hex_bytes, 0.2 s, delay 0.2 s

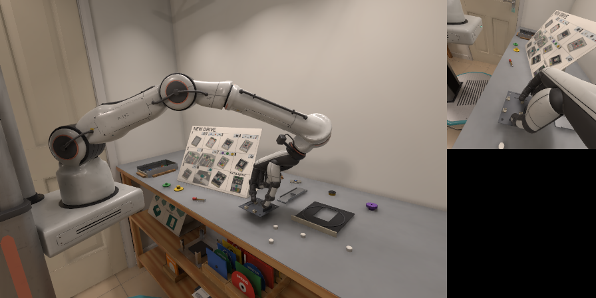R 102 357 715, -30 93 -22, -51 3 86, 24, tips 22 35 177, 22 97 178, 9 63 90, -14 60 80, -31 59 73. Base. Camera 419, -2 23 97, 100 7 0

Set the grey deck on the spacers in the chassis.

92997E64676B814984EEC7FF8307F38097D87F38008008008058117FF800800800800800800
